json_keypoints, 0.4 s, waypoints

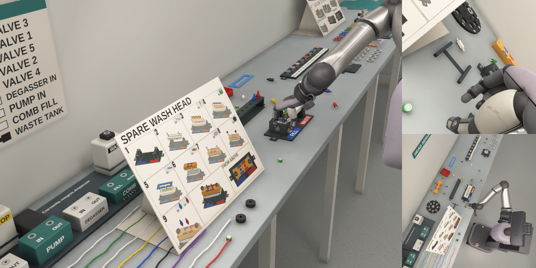R 432 -141 94, 1 -1 -100, 100 -1 1, 13, tips 12 21 105, 13 58 106, 6 36 62, -8 34 55. Base. Camera -9 1015 711, 48 -75 -45, -86 -51 -5
{"arm": {"points": [430.7, -140.6, 214.0, 415.2, -141.4, 93.9, 448.4, -141.6, 94.2], "thumb": [12.3, 21.0, 104.8], "index": [12.8, 57.5, 105.8], "middle": [5.5, 36.2, 61.9], "ring": [-8.1, 34.0, 55.1]}, "base": [0.0, 0.0, 0.000]}

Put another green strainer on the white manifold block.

{"arm": {"points": [425.1, -110.3, 146.7, 408.7, -109.5, 26.7, 442.0, -109.9, 26.7], "thumb": [12.5, 21.4, 104.8], "index": [12.7, 57.6, 105.8], "middle": [5.5, 36.2, 62.0], "ring": [-8.1, 34.0, 55.2]}, "base": [0.1, -0.2, 0.000]}
